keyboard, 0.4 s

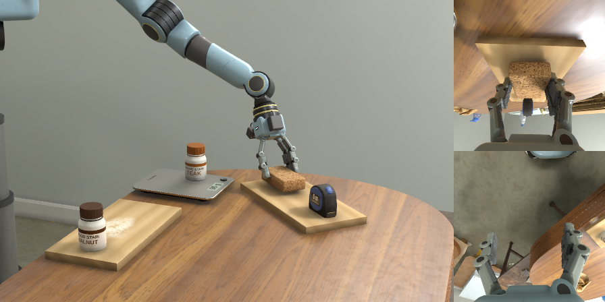R -644 429 1383, 0 100 0, 90 0 43, 104. L 140 597 1792, 22 87 -45, 90 -1 43, 60. Camera 828, 0 29 96, 100 -1 0

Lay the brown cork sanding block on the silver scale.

L> a1 r30 x6
